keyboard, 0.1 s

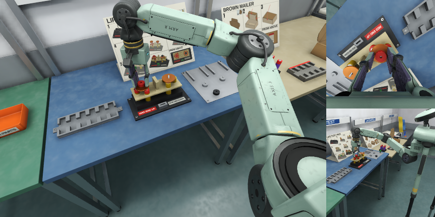R -109 398 509, 0 100 0, -97 0 23, 34. Base. Camera 517, -4 74 67, 100 5 0

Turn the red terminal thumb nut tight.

> q12
